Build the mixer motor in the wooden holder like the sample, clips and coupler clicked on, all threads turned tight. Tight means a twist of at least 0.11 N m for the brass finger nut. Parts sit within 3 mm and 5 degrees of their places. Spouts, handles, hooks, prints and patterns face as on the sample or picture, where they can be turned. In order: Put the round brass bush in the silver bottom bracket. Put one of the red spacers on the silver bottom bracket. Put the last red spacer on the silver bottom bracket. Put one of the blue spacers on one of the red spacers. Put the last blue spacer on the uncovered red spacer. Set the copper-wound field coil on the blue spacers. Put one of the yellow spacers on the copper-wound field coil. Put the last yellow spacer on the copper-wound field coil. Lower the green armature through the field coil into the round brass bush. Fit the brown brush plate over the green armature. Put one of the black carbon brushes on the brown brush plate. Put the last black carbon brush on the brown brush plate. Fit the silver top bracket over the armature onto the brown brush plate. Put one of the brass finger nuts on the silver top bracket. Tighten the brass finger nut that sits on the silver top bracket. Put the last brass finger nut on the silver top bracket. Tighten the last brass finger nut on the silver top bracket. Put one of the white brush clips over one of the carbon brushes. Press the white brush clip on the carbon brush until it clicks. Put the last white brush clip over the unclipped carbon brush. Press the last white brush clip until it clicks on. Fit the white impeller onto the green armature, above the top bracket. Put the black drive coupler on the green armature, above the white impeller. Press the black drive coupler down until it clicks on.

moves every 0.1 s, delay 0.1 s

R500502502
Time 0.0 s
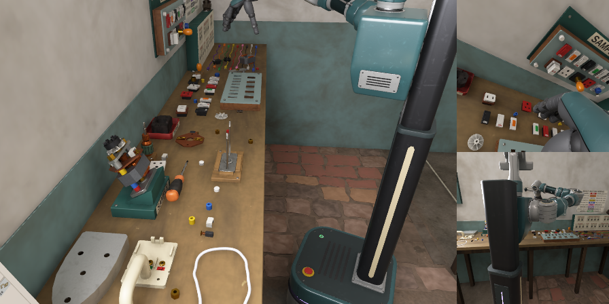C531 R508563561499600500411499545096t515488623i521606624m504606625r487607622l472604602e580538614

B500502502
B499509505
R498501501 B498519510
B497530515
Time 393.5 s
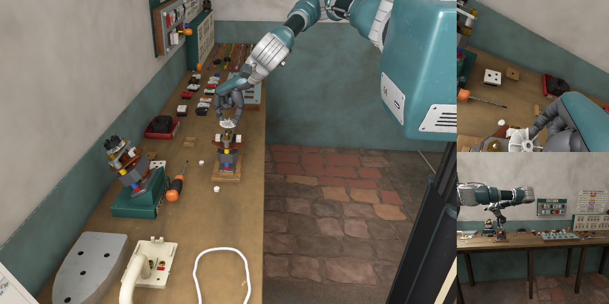C531 R498606471497600496411500546017t515525625i515568626m506545563r490543555l478542551e568535526

hold
hold
hold
R501502499
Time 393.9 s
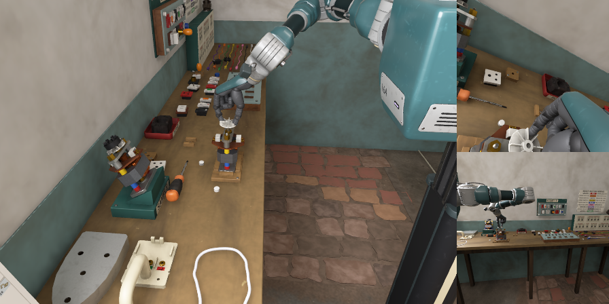C531 R498606471497600496411500546017t515525625i515568626m506545563r490543555l478542551e568535526

R501504499
R501507499
R501509499499500499500
R501511499
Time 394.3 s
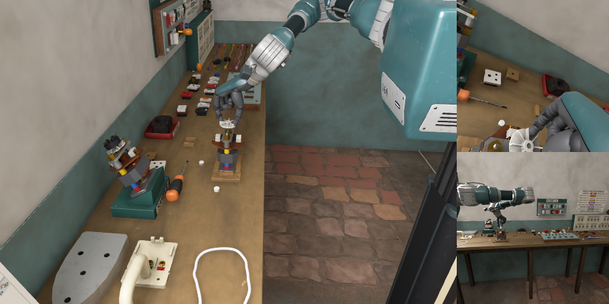C531 R497607471497600496411499546017t515525625i515568626m506545563r490543555l478542551e568535525

R501511499
R502511499
R502510499
R502510499
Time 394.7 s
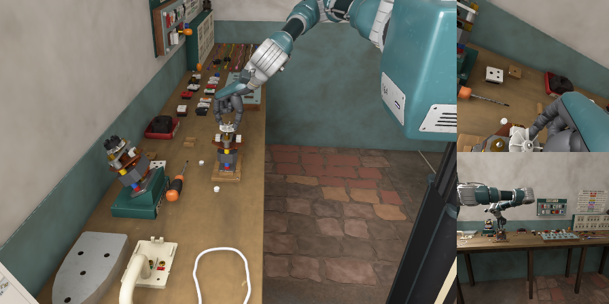C531 R497610471497600495411500546017t514524625i515568626m506545563r490543555l478542551e567536525

R502509499
R502507499
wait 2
R501504499t502511498i502490498r500500501l500499501
R501500499500500500500t501505499i501496499m500499505r500500503l501498502
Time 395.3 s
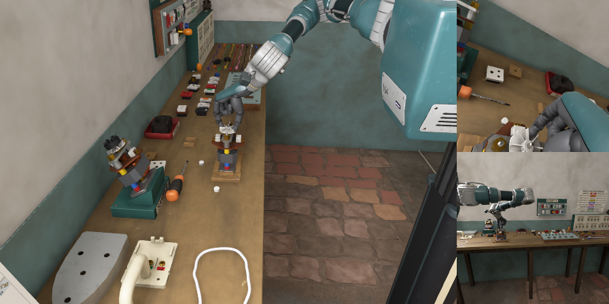C531 R497611471497600495411500546017t514524625i515568626m506545563r490543555l478542551e567537525

Rt501499500i501502500m500499510r500498507l501499505
Rt500497500i500505500m500500507r500497508l501498505
Rt500497500m500500503r500498506
R501500498t500497500i499505500m500500502r500499503l500500502
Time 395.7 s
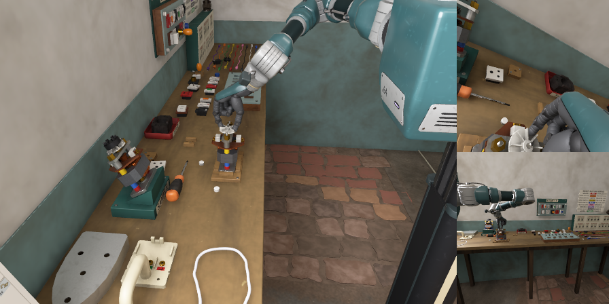C531 R497611471497600495411500546018t515524624i516569625m507544571r490541562l479540555e567537525

Rt501497500i500502500r500500502l500500502
Ri500500499m500500502
R501495500i500499500m500500502l500500502
R500488502500501500500
